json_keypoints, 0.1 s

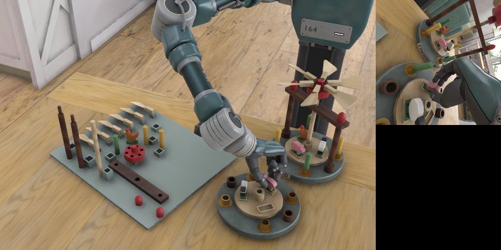R 503 -5 69, 10 35 -93, -92 39 5, 18, tips 15 31 125, 23 63 126, 6 63 126, -10 41 65, -22 40 58. Base. Camera 1322 143 869, -72 -32 -62, -40 92 0
{"arm": {"points": [491.5, -47.1, 180.3, 520.7, -11.9, 67.8, 486.0, 2.7, 69.6], "thumb": [14.9, 30.6, 124.7], "index": [23.5, 63.3, 125.8], "middle": [6.3, 63.3, 125.5], "ring": [-10.1, 41.0, 64.5], "little": [-21.8, 39.7, 58.1]}, "base": [0.0, 0.0, 0.000]}

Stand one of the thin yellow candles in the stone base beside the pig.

{"arm": {"points": [490.9, -49.6, 201.8, 522.1, -15.3, 89.2, 483.0, 0.7, 91.2], "thumb": [14.8, 27.6, 124.7], "index": [23.5, 66.3, 125.8], "middle": [6.3, 66.3, 125.5], "ring": [-10.0, 40.4, 65.6], "little": [-21.7, 39.7, 58.3]}, "base": [-0.1, -0.1, 0.000]}
